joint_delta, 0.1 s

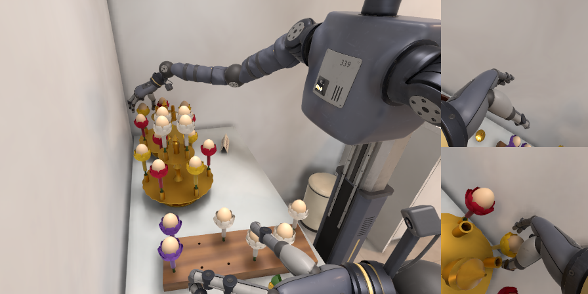R joints 34 48 -2 49 60 -51 -51, 605 -640 207, 14 -24 -96, 98 20 10, 78, tips 15 0 124, 24 93 125, 7 93 125, -10 41 64, -22 40 59. L joints -40 62 24 124 51 0 90, 479 322 407, 54 -83 -16, -84 -53 -10, 96, tips 15 12 123, 21 -106 124, 4 -106 125, -13 -107 122, -28 -104 102. Torso joints 825. Base. Camera 554 507 691, -24 -81 -53, -96 26 3

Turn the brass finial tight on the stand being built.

R505520501535499460531499t500500500i500500500m500500500r500500501l501500500 B500500500
